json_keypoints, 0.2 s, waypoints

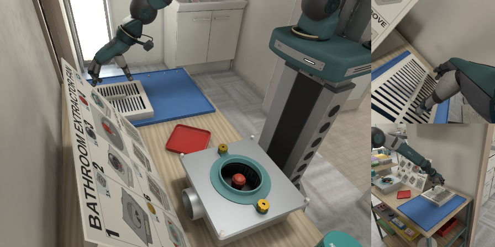R 722 -154 105, -1 -10 -100, 99 -11 0, 89, tips 15 -11 123, 19 104 125, 4 82 122. Base. Camera 837 544 496, -38 -67 -64, -89 45 5
{"arm": {"points": [723.2, -141.9, 224.5, 667.9, -147.7, 105.0, 776.5, -159.8, 105.3], "thumb": [14.7, -10.9, 123.4], "index": [19.3, 104.1, 124.7], "middle": [3.6, 82.5, 122.1]}, "base": [0.0, 0.0, 0.000]}

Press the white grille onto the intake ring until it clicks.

{"arm": {"points": [723.2, -142.0, 224.6, 677.7, -148.8, 105.0, 766.8, -158.7, 105.3], "thumb": [15.7, -11.9, 123.4], "index": [15.8, 105.1, 123.8], "middle": [5.6, 43.5, 76.1]}}
